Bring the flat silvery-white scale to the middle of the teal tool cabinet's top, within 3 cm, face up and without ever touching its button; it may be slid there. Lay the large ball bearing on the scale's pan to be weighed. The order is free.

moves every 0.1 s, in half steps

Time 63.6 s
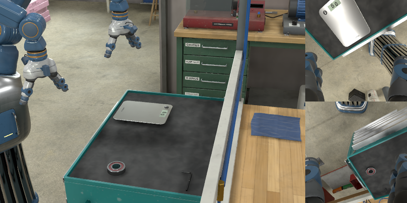C527 R407640547500600500571500571115t500428616i515570617m485570617e337552547 L467632623500600500429500429115t500572616i515429617m485429617e399546644

Li500501500m500501500
R496500497 L502510503498498501500t500495500i500506500m500506500
R492500493 L505528509496492500500t500488500i500512500m500512500
R486500487 L509552516494486501500t500492502i500502501m500502501
R480498481 L513572520489482501500t500488503i500508502m500508502
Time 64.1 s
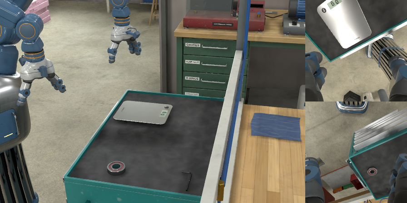C527 R405640545500600500571500571115t500428616i515570617m485570617e336551546 L468640626499600496435496424104t500563617i515436618m485436618e401548644

R474498473 L516586525487480501500t500499499i500502499m500502499
R467500470 L517592527487476501500t500500498i500502499m500502499
R464500468 L517592527488476502500t500501497i500500498m500500498
R463500466 L517592527488476502500t500498500i500502500m500502500
R463498466 L517594527487476501500t500486501i500512501m500512501
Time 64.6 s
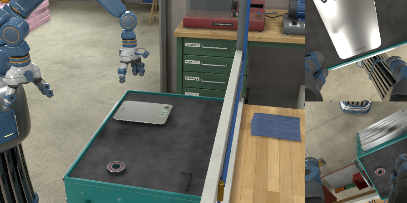C527 R396640536500600500571500571115t500428616i515570617m485570617e329549542 L473666633500599483454485412097t500560616i515441618m485441618e414560646

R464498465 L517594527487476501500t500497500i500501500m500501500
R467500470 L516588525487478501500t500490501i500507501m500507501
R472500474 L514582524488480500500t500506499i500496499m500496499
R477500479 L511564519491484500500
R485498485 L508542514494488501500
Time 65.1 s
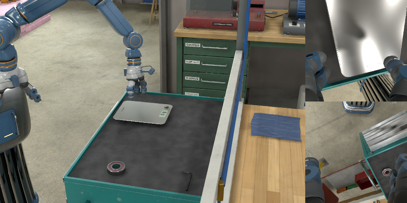C527 R388640529500600500571500571115t500428616i515570617m485570617e322547539 L477688639502596473471475408092t500557617i515443618m485443618e424577652

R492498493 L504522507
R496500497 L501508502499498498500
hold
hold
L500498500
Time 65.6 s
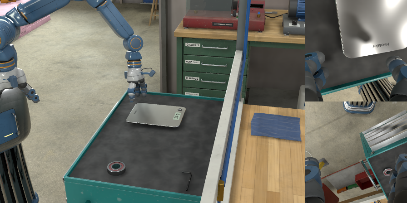C527 R388640528500600500571500571115t500428616i515570617m485570617e322547538 L477690640503596472473474407095t500559616i515442618m485442618e425579654

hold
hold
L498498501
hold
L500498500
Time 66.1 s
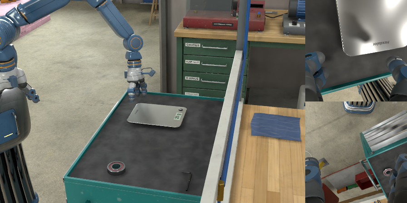C527 R388640528500600500571500571115t500428616i515570617m485570617e322547539 L477690640503596472473474407095t500559616i515442618m485442618e425579654

hold
hold
L511500496
L526500490
L544500480
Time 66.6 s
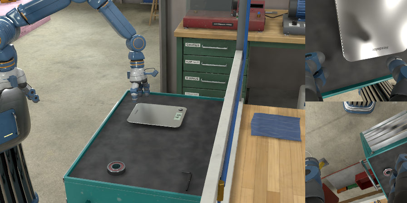C527 R388640528500600500571500571115t500428616i515570617m485570617e322547538 L482690638503596472473474407095t500559616i515442618m485442618e426581652

L556500473
L557500475
L551498476
L537498484
L524500489
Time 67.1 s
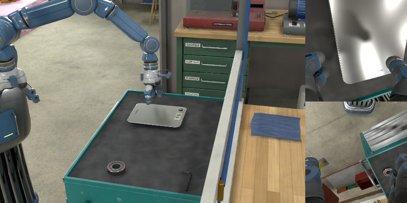C527 R388640528500600500571500571115t500428616i515570617m485570617e322547539 L495690632503596472473474407095t500560616i515442618m485442618e431591646

hold
L502500499
hold
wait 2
L500516500
L500532496
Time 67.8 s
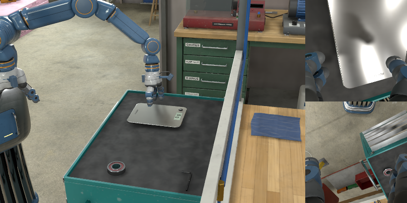C527 R388640528500600500571500571115t500428616i515570617m485570617e322547539 L496692632503596473473474407095t500560616i515442618m485442618e431594646

L500528484
L499512469
L498502455
L496500447
L497500437
